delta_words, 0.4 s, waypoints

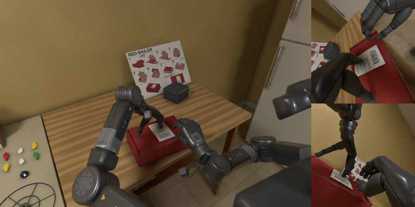R 81 535 573, -34 52 78, -22 -86 47, 18, tips 15 30 124, 21 64 125, 4 63 125, -12 64 121, -27 66 109. L -34 556 604, -13 99 -1, -81 -11 -58, 96, tips 15 13 123, 21 -103 125, 4 -107 125, -12 -108 121, -28 -105 102. Base. Camera 1496, -1 57 82, 100 2 0

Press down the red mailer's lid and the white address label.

R right 17 away 51 tipnear 12 ccw 7 tipright 6 open 1t500500500i500500500m500501500r500500500l500500500 L left 2 down 6 near 1 tipnear 1 tipleft 1t500500500i501495498m499507501r500500500l500500500 B500500500
